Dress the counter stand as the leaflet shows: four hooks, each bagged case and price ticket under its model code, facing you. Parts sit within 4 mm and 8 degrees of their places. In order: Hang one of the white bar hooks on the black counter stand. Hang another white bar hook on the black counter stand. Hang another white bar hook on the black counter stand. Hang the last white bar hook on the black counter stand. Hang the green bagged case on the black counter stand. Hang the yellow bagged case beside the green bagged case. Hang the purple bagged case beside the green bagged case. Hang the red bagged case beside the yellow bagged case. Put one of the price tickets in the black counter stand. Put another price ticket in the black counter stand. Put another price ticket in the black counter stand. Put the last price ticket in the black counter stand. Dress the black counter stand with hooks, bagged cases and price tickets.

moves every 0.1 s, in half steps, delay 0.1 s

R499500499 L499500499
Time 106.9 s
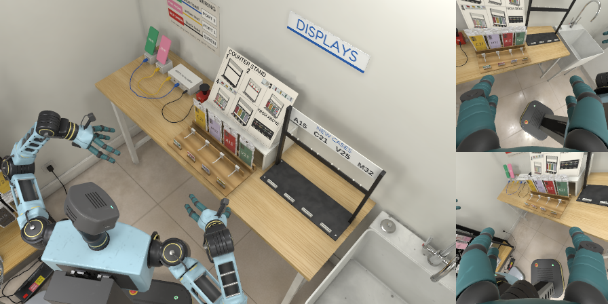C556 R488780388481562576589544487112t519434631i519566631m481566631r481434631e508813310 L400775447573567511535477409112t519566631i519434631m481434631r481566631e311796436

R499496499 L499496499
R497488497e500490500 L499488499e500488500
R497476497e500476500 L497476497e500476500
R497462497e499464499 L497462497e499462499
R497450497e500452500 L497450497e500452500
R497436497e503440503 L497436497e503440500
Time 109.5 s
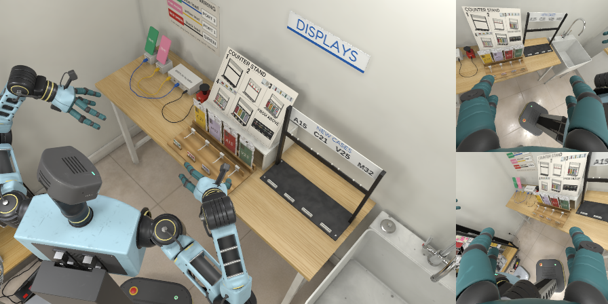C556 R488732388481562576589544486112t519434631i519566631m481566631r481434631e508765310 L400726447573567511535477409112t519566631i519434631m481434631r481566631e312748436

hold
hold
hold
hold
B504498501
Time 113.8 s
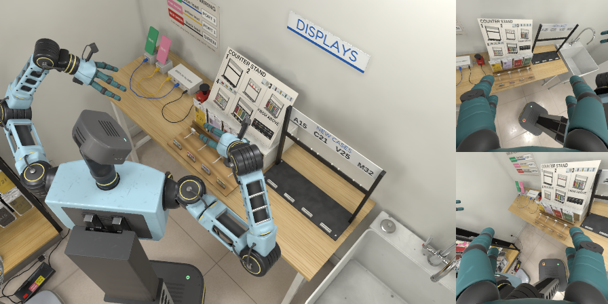C556 R500729423471561573587549494112t519434631i519566631m481566631r481434631e528757343 L412723473572567515539477411112t519566631i519434631m481434631r481566631e323744458

R436504622492484549500e528434540
R432516638488488561500e531432550
R429532651484494573500e532434561
R433552659478504581500e533438574
R444576662472516589500e533450581
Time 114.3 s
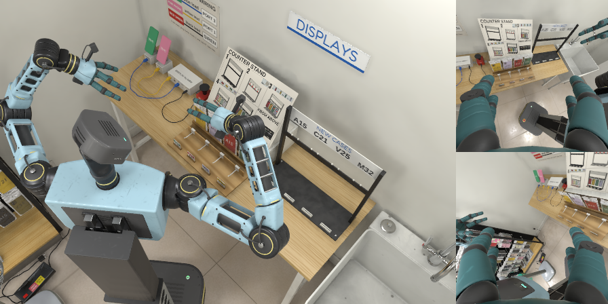C556 R486731450443551564564577495112t519434631i519566631m481566631r481434631e534743354 L412723473572567515539477411112t519566631i519434631m481434631r481566631e323745458

R458604660466528591500e534466586
R477636651461542591500e530482591
R496668635453554585500e530498588
R513696611447566576500e525514585
R527720579444572563500e521526577
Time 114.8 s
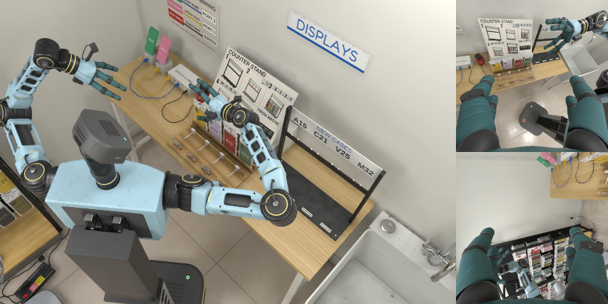C556 R480751479431530566510594468112t519434631i519566631m481566631r481434631e540739369 L412723473572567515539477411112t519566631i519434631m481434631r481566631e323745458

R535732543442574552500
R539732508443572540500
R541718478444566529500
R538694458450558518500
R533662448457548511500
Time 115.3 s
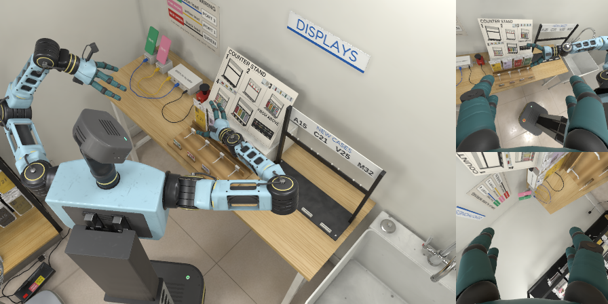C556 R487800490457538582452568444112t519434631i519566631m481566631r481434631e544748383 L412723473572567515539477411112t519566631i519434631m481434631r481566631e323744458

R526624450466536505500
R517580460476524502500
R509542474
hold
hold
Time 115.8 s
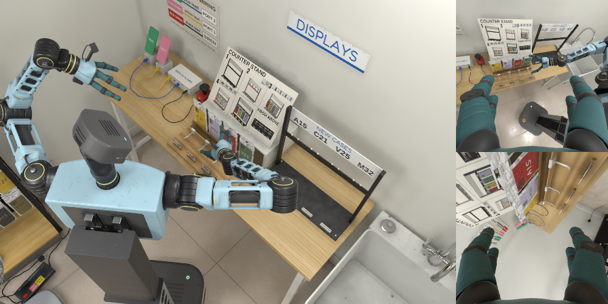C556 R492820483472552581438555444112t519434631i519566631m481566631r481434631e544751385 L412723473572567515539477411112t519566631i519434631m481434631r481566631e323745458

hold
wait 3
R498498496
R498496496
hold
hold
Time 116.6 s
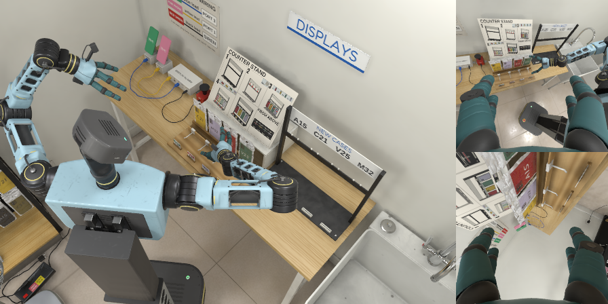C556 R492821482473553581438554443112t519434631i519566631m481566631r481434631e544751385 L412723473572567515539477411112t519566631i519434631m481434631r481566631e323745458

R498498496
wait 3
R499500502500504503500
R499502512501516508500
R500506527501532518500
R505514541502550528500
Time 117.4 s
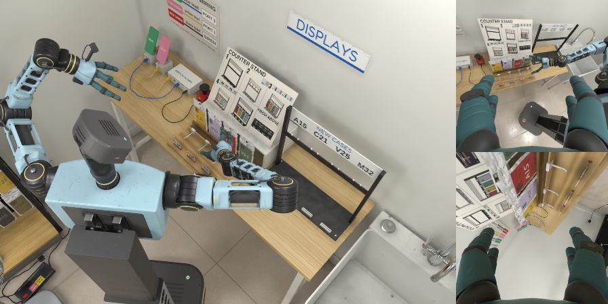C556 R492821482474552581436553445112t519434631i519566631m481566631r481434631e544752385 L412723473572567515539477411112t519566631i519434631m481434631r481566631e323745458

R510526547496568539500e491612523
R517542542492586549500e478638524
R521560523482602556500e460658518
R521582495471612560500e442666512
R511600461461616561500e422666505
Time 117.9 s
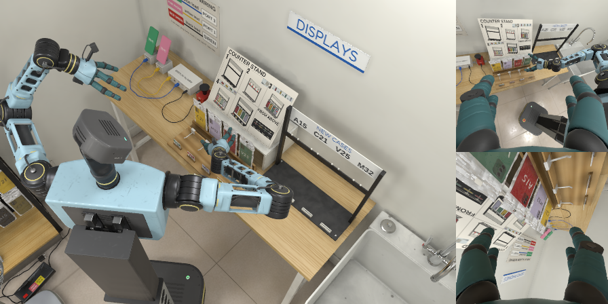C556 R495828491504553585404526489112t519434631i519566631m481566631r481434631e540780390 L412723473572567515539477411112t519566631i519434631m481434631r481566631e323744458

R498612432452614559500e406658496
R479610406446606554500e397640492
R466600394443592548500e395618488
R459582396446576537500e405592488
R460558412454556529500e423568491
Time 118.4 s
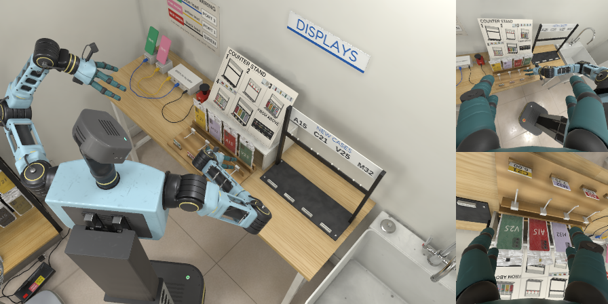C556 R495848478528580552414497551112t519434631i519566631m481566631r481434631e525803388 L412723473572567515539477411112t519566631i519434631m481434631r481566631e323744458

R470536439467536518500e446542496
R483518465481520509500
hold
R498502493
hold
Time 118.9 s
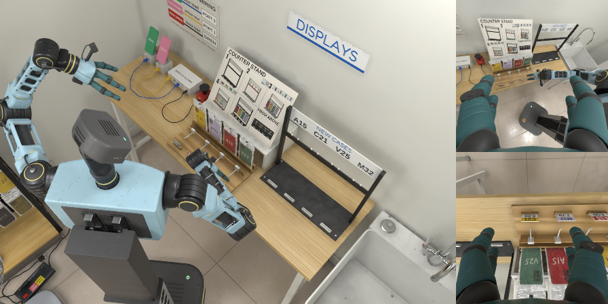C556 R489856466527593526430500572112t519434631i519566631m481566631r481434631e515811387 L412723473572567515539477411112t519566631i519434631m481434631r481566631e323745458

hold
B503497500
B513489500
B525479501
B534472501
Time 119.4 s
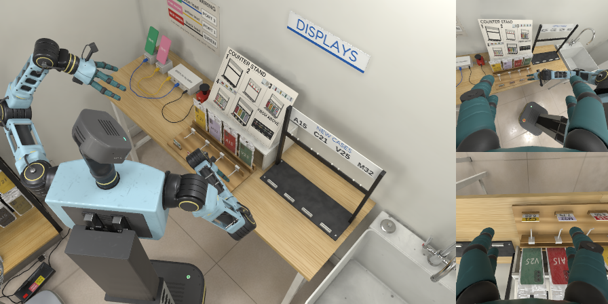C556 R491855468528592526431500572112t519434631i519566631m481566631r481434631e519812392 L412723474573567515539477411112t519566631i519434631m481434631r481566631e328745462

B534471500
B528476500
B516487500
hold
hold
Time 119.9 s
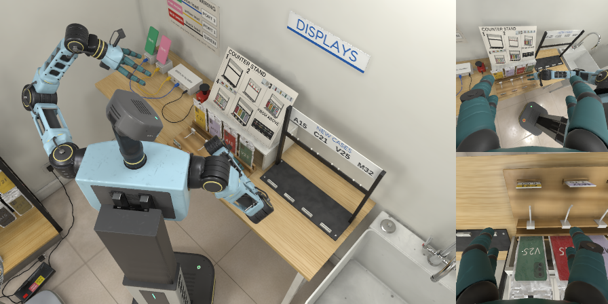C556 R507858483526593525431500572112t519434631i519566631m481566631r481434631e530812402 L430724491572568514539477411112t519566631i519434631m481434631r481566631e338745472

hold
hold
hold
hold
hold
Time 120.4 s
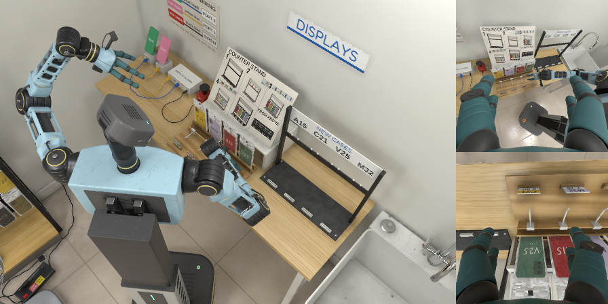C556 R504856481527593526431500572112t519434631i519566631m481566631r481434631e529812402 L426723488573567515539477411112t519566631i519434631m481434631r481566631e338745472

hold
hold
hold
hold
hold
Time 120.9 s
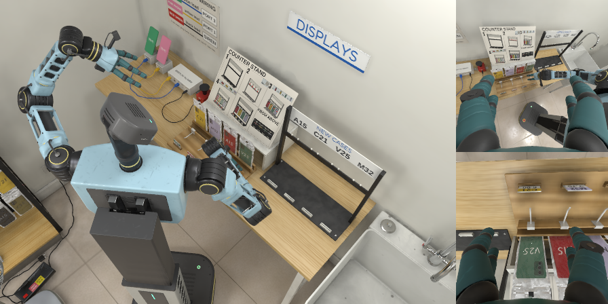C556 R504856480527593526430500572112t519434631i519566631m481566631r481434631e530811402 L426723487573567515539477411112t519566631i519434631m481434631r481566631e338744472

R508510503494500505500t500502500i500498500m500498500r500502500
R511518505489500512500t500512500i500488500m500488500r500512500
R519532509480500520500
R524546515474498528500t500511500i500489500m500489500r500511500
R529562518469498532500t500511500i500489500m500489500r500510500
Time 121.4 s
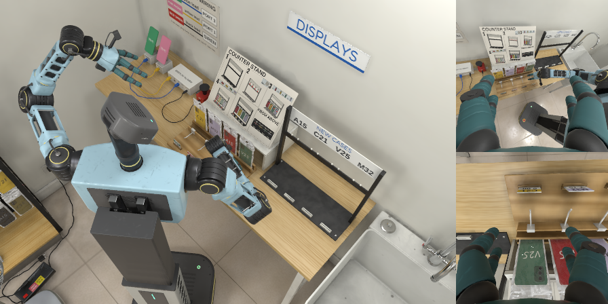C556 R506860482521596519430501572095t519445631i519556632m481556631r481444632e529812404 L426723488572567515539477411112t519566631i519434631m481434631r481566631e338745472

R529574521468498534500t500511500i500489500m500489500r500511500
R523576517476500527500t500511500i500489500m500489500r500511500
R513570509484500518500t500511500i500489500m500489500r500510500
R506548502t500511500i500489500m500489500r500511500
Rt500511500i500489500m500489500r500511500 L498498493
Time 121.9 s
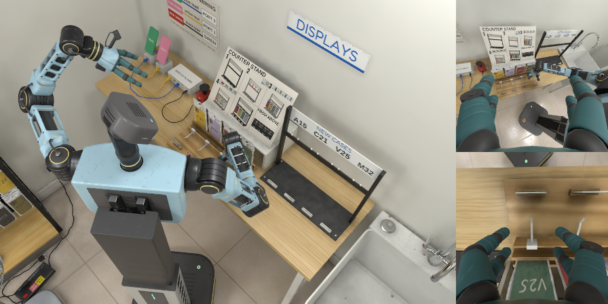C556 R510873485503600502430500571067t519460631i519542632m481542632r481457632e528812410 L427723488572567515539477411112t519566631i519434631m481434631r481566631e338745472

Rt500512500i500489500m500489500r500511500
Rt500512500i500488500m500488500r500512500
Rt500513499i500488499m500488499r500512499
Rt500511499i500487499m500487499r500513499
Rt500506500i500488500m500488500r500512500
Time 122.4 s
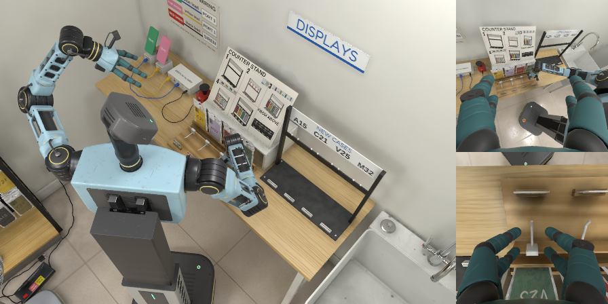C556 R510877485501600501430500571028t519480631i519524631m481524631r481475631e527813410 L426723488572567515539477411112t519566631i519434631m481434631r481566631e338744472

Rt500504500i500495500m500495500r500505500
Ri500496500m500496500r500505500
Rt500505499i500493498m500494498r500507498
Rt500501500i500499500m500499500r500501500
Rt500499500i500499500m500499500r500501500
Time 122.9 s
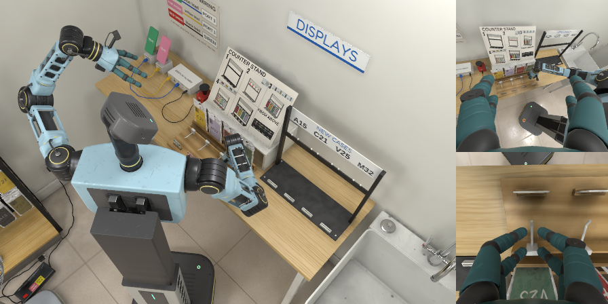C556 R510877485501600501430500571013t519486631i519515631m481515631r481485631e527813410 L426723488572567515539477411112t519566631i519434631m481434631r481566631e338744472

hold
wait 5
R501514498
R503530500
R503544500500502500500
R500544500
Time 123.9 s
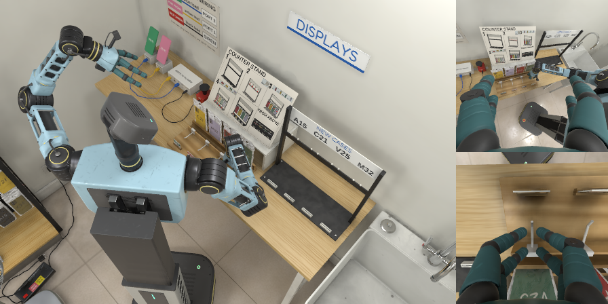C556 R511879485501600501430500571013t519485631i519514631m481514631r481486631e527813410 L426723488572567515539477411112t519566631i519434631m481434631r481566631e338744472

R498532499
hold
hold
Rt500504500i500495500m500495500r500505500
hold
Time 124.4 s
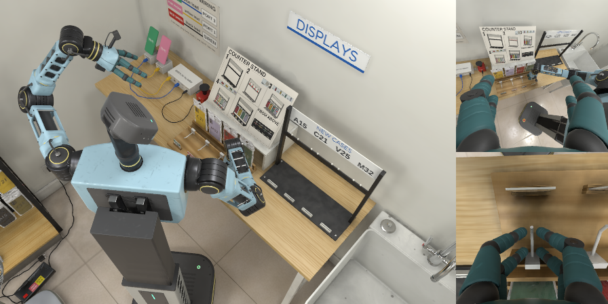C556 R511885485501600501430500572013t519485631i519514631m481514631r481486631e525814411 L426723488572567515539477411112t519566631i519434631m481434631r481566631e338744472

Rt500504500
Rt500505500i500495500m500495500r500505500
Ri500495500m500495500r500505500
Ri500498500m500498500r500505500
Rt500502499i500496498m500496498r500504498
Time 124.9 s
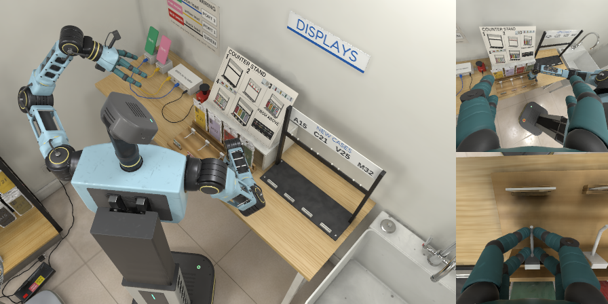C556 R511885485501600501430500572002t519491631i519509632m481509631r481491631e525814411 L426723488572567515539477411112t519566631i519434631m481434631r481566631e338744472

Rt500504497i500493496m500493496r500506496
R501496498t500504498
R501480498m500494497r500506497
R501458498i500494498
R502436494503500500500m500495498
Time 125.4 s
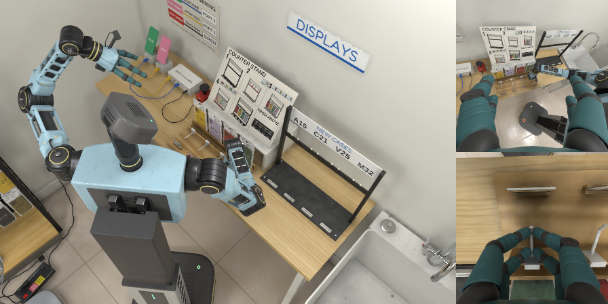C556 R511883485501600501430500572001t519491631i519508631m481508631r481492631e525814411 L426723488572567515539477411112t519566631i519434631m481434631r481566631e338744472

R508420489505500496500
R523408472510498490500
R541402453516498482500
R560400438518500479500e562452419
R573402427518500479500e563440410
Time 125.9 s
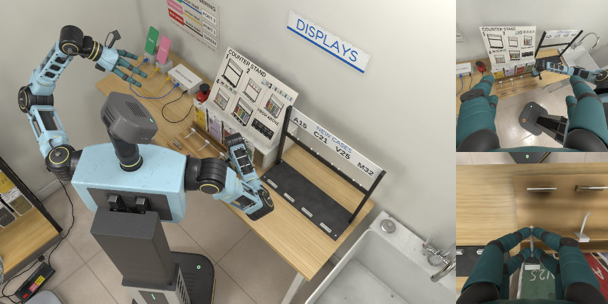C556 R515866481507599508430500571001t519491631i519508631m481508631r481492631e532810405 L426723488573567515539477411112t519566631i519434631m481434631r481566631e338745472

R583408424514500481500e560428408
R587414425510498483500e553420410
R594422425505500486500e539422410
R599428426503500490500e520432408
R604436425499500492500e499450410
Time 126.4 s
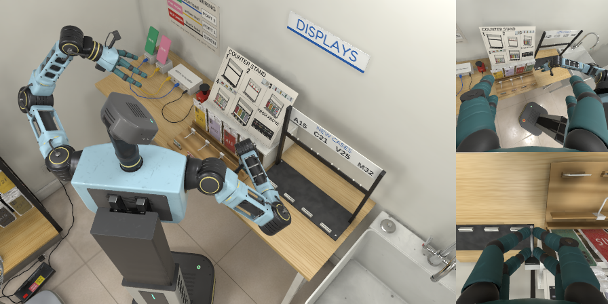C556 R533849466518597517430501571001t519491631i519508631m481508631r481492631e543796385 L427723488573567515539477411112t519566631i519434631m481434631r481566631e338745472

R609440426496500492500
R613446424494500495500
R615450423491502496500
R619454426488502499500e470502460
R619458426486502499500e478506476
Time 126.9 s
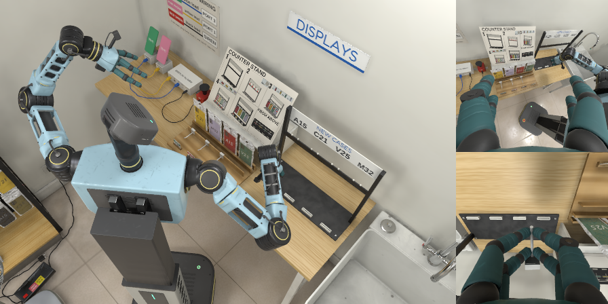C556 R555837452521597514430504571001t519491631i519508631m481508631r481492631e540788368 L426723488573567515539477411112t519566631i519434631m481434631r481566631e338745472

R620462427486502502500
R621464425483502503500
R621466425485502504500
R621464425483502503500
R620464427485502504500
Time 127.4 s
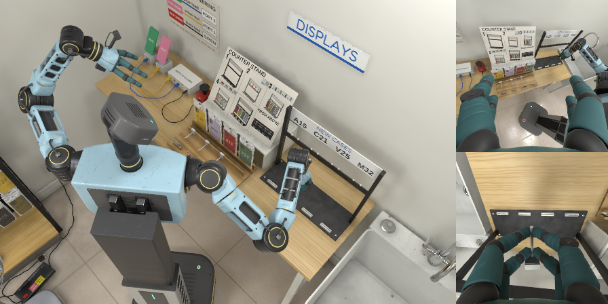C556 R579830437518598505430509571001t519491631i519508631m481508631r481492631e538788365 L427723488572567515539477411112t519566631i519434631m481434631r481566631e338745472

R620464427483502503500
R620464427483502503500
R619466428483502503500
R614468442486502502500
R604472459489502502500
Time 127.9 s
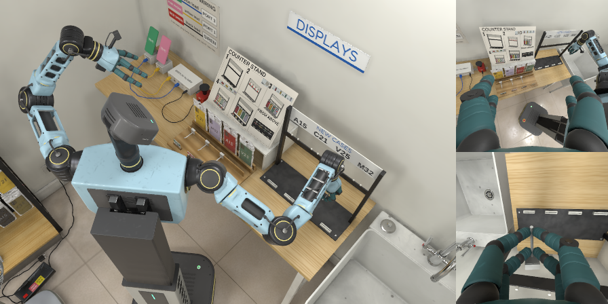C556 R603824423514599494430514570001t519491631i519508631m481508631r481492631e544782369 L427723488572567515539477411112t519566631i519434631m481434631r481566631e338745472

R580480482492500501500
R554488497
R531492505497500498500
R515496506
hold
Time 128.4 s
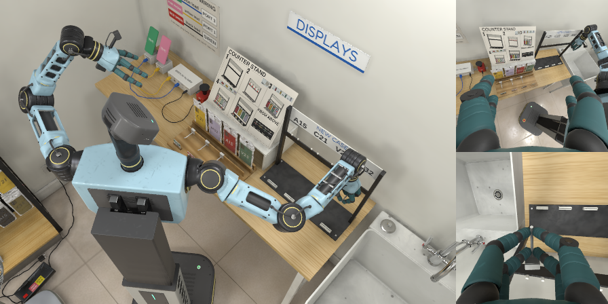C556 R617821420513599489430516570001t519491631i519508631m481508631r481492631e551775377 L427723488572567515539477411112t519566631i519434631m481434631r481566631e338745472

hold
R498498499
hold
R498498499
Ri500493496r500505498
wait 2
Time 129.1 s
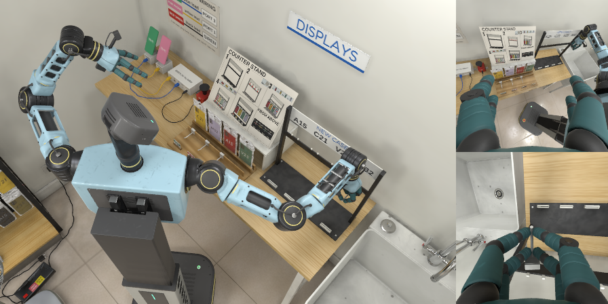C556 R618821421513599489431517570001t519491631i519508631m481508631r481492631e552775378 L427723488572567515539477411112t519566631i519434631m481434631r481566631e338745472

hold
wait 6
R496498499
hold
hold
Ri500494498
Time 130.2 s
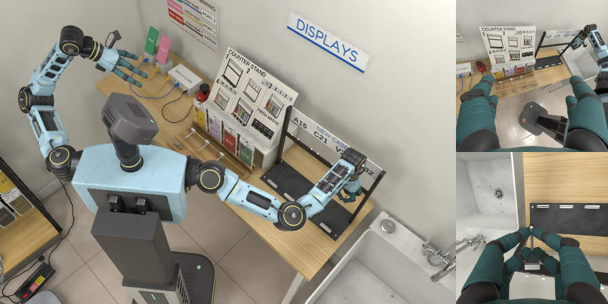C556 R618821421514599489431517570001t519491631i519508630m481508631r481492631e552775378 L427723488572567515539477411112t519566631i519434631m481434631r481566631e338745472

hold
hold
R507496508
R516496519
R526496532500502500500
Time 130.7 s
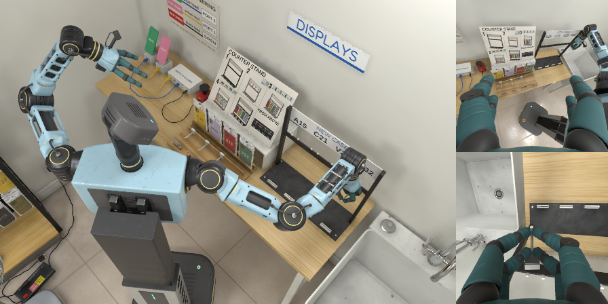C556 R618821421513599489431517570001t519491631i519508631m481508631r481492631e552775378 L427723488572567515539477411112t519566631i519434631m481434631r481566631e338745472

R530496537
R531496535
R526494529
R522496524
R519496519
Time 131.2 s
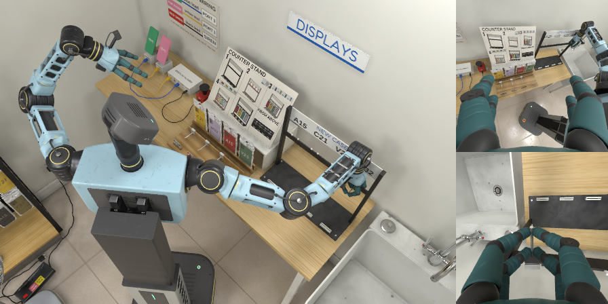C556 R624821428513599489431517570001t519491631i519508631m481508631r481492631e556769387 L427723488572567515539477411112t519566631i519434631m481434631r481566631e338745472

R513498512
R505502506
R502508501
R500516500
R500522500
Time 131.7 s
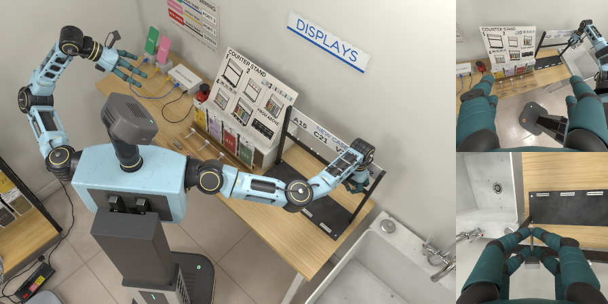C556 R627821431513599489431517571001t519491631i519508631m481508631r481492631e558766392 L426723488572567515539477411112t519566631i519434631m481434631r481566631e338745472

R498522499
R494516501
R492508501
R492504501502500501500
R494502501503500502500
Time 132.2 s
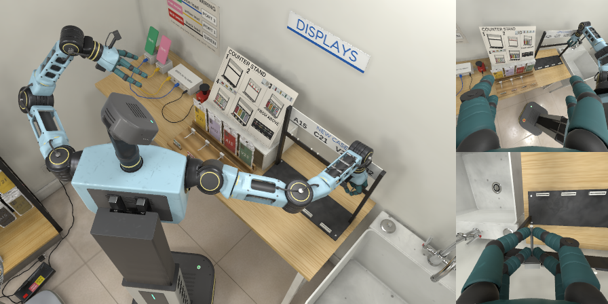C556 R627825431513598489431517571001t519491631i519508631m481508631r481492631e557767391 L427723488572567515539477411112t519566631i519434631m481434631r481566631e338745472

R496502499506500505500
R496502499506500505500e503490502
R497502498508500506500e502490501
R497502498505500506500e502492507
R497502498507500508500
